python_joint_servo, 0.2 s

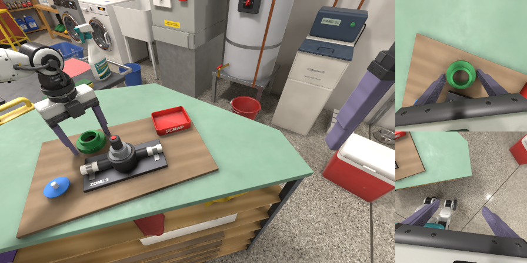R joints -19 132 42 114 132 -88 46, 356 -259 250, 0 0 -100, 0 -100 0, 128. L joints 103 53 -114 82 -80 78 80, 520 368 30, 0 0 -100, 81 -58 0, 95. Torso joints 364. Base. Camera 152 6 456, 71 5 -70, 7 -100 0
right.servo_j([-0.335, 2.300, 0.741, 1.987, 2.305, -1.528, 0.796])
right.gripper.move(0.128)
left.servo_j([1.805, 0.931, -1.991, 1.431, -1.398, 1.363, 1.402])
left.gripper.move(0.095)
torso.move(0.364)
base.move(0.000, 0.000, 0.000)

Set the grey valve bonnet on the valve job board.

left.servo_j([1.855, 0.937, -1.968, 1.434, -1.382, 1.429, 1.400])
